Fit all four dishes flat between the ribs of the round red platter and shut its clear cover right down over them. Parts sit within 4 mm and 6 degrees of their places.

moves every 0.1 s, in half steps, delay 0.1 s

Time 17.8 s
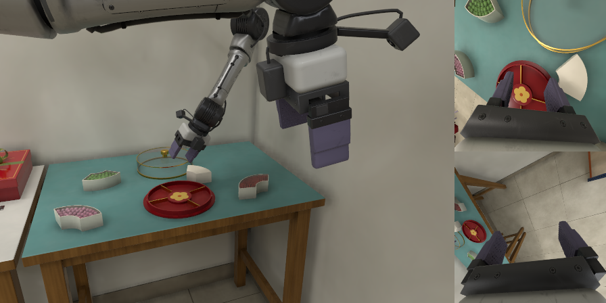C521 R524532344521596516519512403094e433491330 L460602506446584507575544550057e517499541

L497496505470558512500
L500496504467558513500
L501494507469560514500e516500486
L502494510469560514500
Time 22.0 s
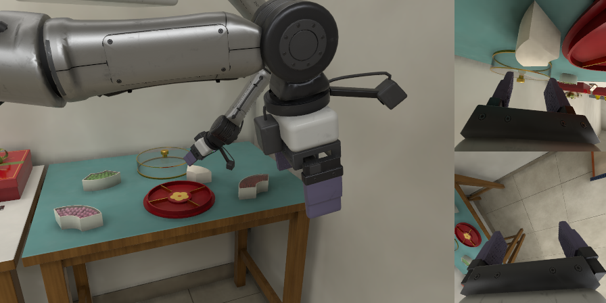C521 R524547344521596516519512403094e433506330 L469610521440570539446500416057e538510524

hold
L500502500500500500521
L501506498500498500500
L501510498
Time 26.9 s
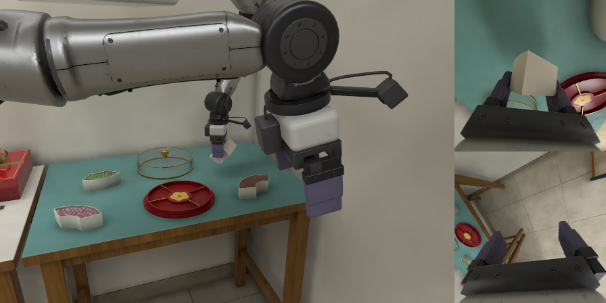C521 R524547344521596516519512403094e433506330 L492609532505600500494500400061e524491555

L530500521500482469500
L528500520500482469500
L528500520503482468500
L527498522503482468500
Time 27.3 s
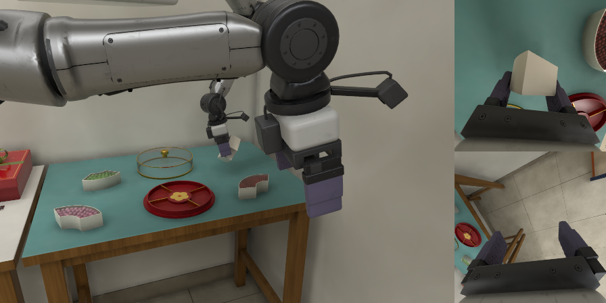C521 R524547344521596516519512403094e433506330 L499609537528596502507500400061e518492558

L529498523505480467500
L528498525507480468500
L527498522507482468500
L526498524507482468500
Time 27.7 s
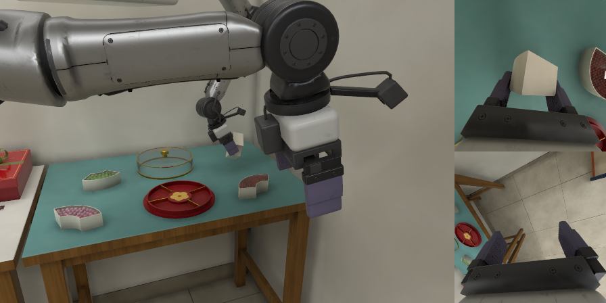C521 R524547344521596516519512403094e433506330 L505609542549586511522500402062e513496559

L526498524508482470500
L526496524511482470500
L526496524511482470500
L525496526512482470500
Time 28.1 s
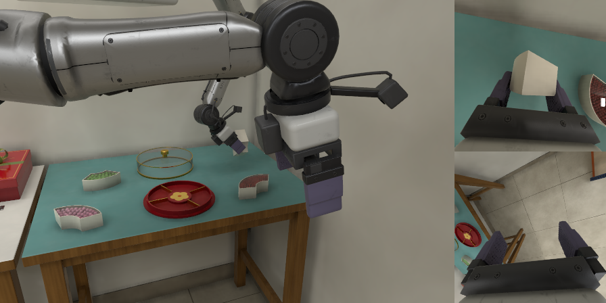C521 R524547344521596516519512403094e433506330 L510608547566571524535500406062e508500558

L525496526514480471500
L524496523514480471500
L524498523514482471500
L523500525516482472500
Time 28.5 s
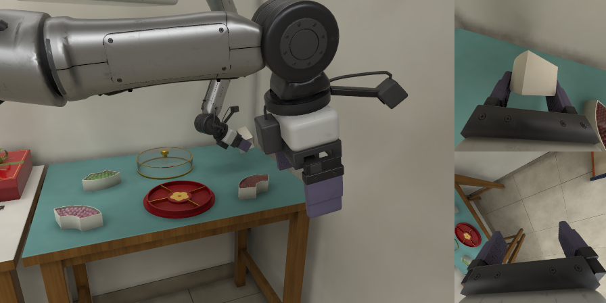C521 R524547344521596516519512403094e433506330 L516607553574553541548500412062e503506556

L520502523518482473500
L517510520518482473500
L513518515517482475500
L506528510515484478500
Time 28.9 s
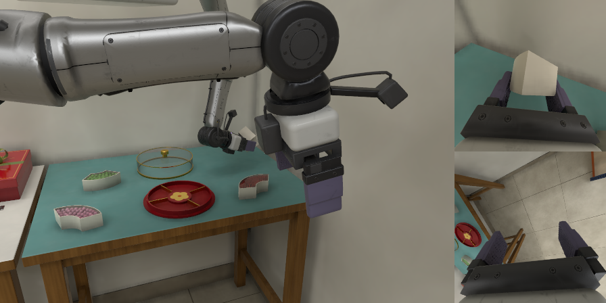C521 R524547344521596516519512403094e433506330 L520609558576531557560500420062e497514551

L502536505514486485500
L499536502509492491500
L500530500
L500522500
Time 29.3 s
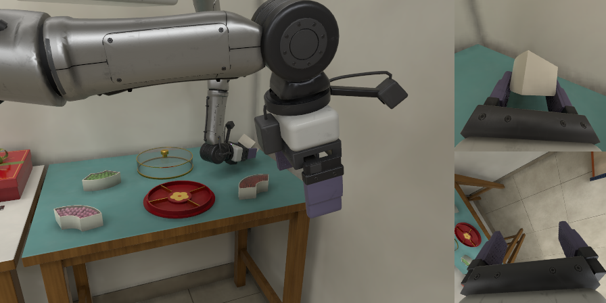C521 R524547344521596516519512403094e433506330 L521616559574518565566500425062e491526539

L500514500
hold
hold
hold
hold
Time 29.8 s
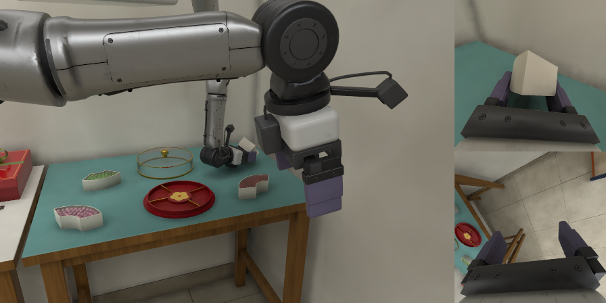C521 R524547344521596516519512403094e433506330 L521619559574518565566500425061e489529535

hold
L502502501500500500516
L502504501
hold
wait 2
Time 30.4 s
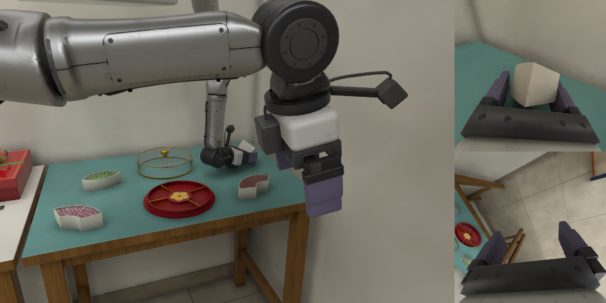C521 R524547344521596516519512403094e433506330 L521619559574518565566500425074e489529534

hold
hold
hold
hold
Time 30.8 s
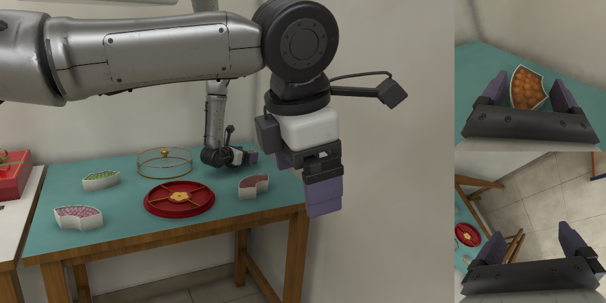C521 R524547344521596516519512403094e433506330 L521619559574518565566500425077e489529534

L498500499496500503500
L498500499494498508500
L499498502489498513500
L500500500485498517500
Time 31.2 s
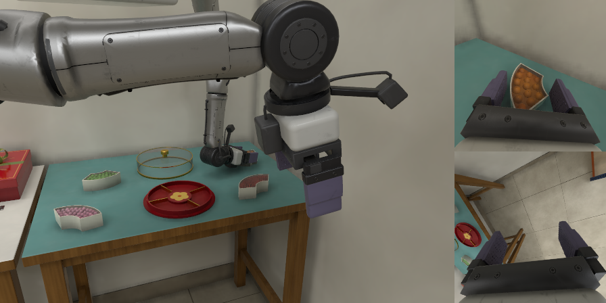C521 R524547344521596516519512403094e433506330 L521619558574521565566500425077e490528536

L499500502480496522500e531462540
L500500500477494524500
L502500501476496526500
L499502502476496526500
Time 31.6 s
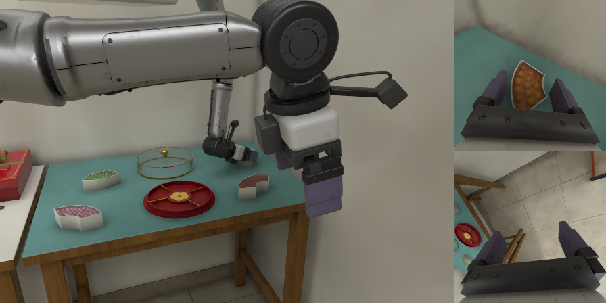C521 R524547344521596516519512403094e433506330 L520619559568538563568500427077e496520545

L501504503476496526500
L501506503476496526500
L502508501474494525500
L502508501474494525500
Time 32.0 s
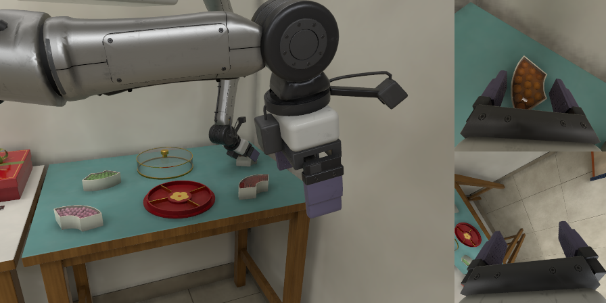C521 R524547344521596516519512403094e433506330 L520620559556562555570500429077e502511552

L502508501474496525500
L500508500475496523500
L500506500479496521500
L500504500482496518500
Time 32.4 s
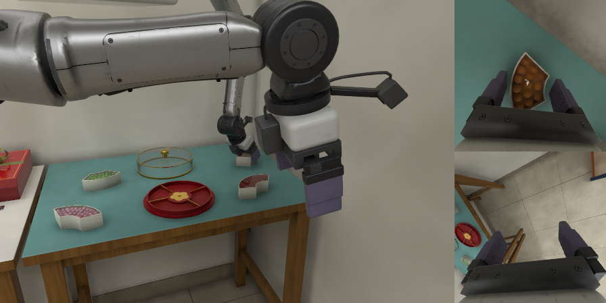C521 R524547344521596516519512403094e433506330 L521621559541580543573500431077e508504555

L500504500487498513500
L500502500491498509500
hold
L500500500497500501500
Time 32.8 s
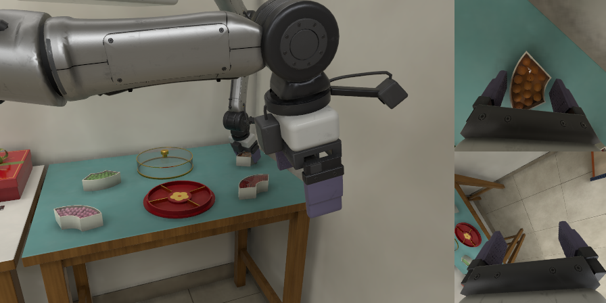C521 R524547344521596516519512403094e433506330 L520622559529590533575500433077e511500556

hold
hold
L502500501501500498479
hold
